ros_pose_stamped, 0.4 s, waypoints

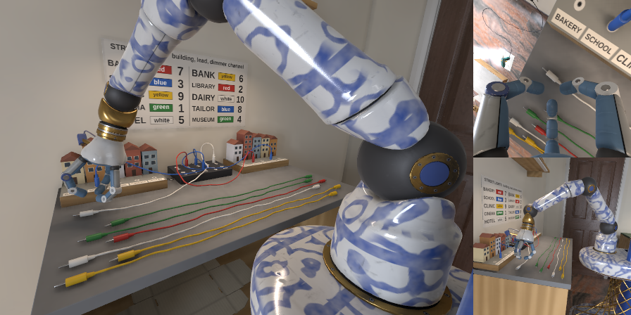R 532 352 47, 5 32 -95, 5 -95 -32, 27, tips 0 -22 132, 18 11 132, -18 11 133. Base. Camera -44 341 279, 80 -55 -25, -56 -83 4
pose: {position: {x: 0.5321, y: 0.3517, z: 0.0471}, orientation: {x: -0.986, y: -0.023, z: -0.029, w: 0.161}}
gripper: {position: 0.0270}
thumb: {thumb_x: 0.0000, thumb_y: -0.0219, thumb_z: 0.1322}
index: {index_x: 0.0183, index_y: 0.0110, index_z: 0.1324}
middle: {middle_x: -0.0183, middle_y: 0.0106, middle_z: 0.1326}
base: {forward: 0.0000, left: 0.0000, turn_left: 0.000}

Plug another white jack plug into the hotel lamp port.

pose: {position: {x: 0.5321, y: 0.3484, z: 0.0456}, orientation: {x: -0.988, y: 0.041, z: -0.008, w: 0.148}}
gripper: {position: 0.0281}
thumb: {thumb_x: 0.0000, thumb_y: -0.0221, thumb_z: 0.1323}
index: {index_x: 0.0183, index_y: 0.0109, index_z: 0.1326}
middle: {middle_x: -0.0186, middle_y: 0.0106, middle_z: 0.1324}
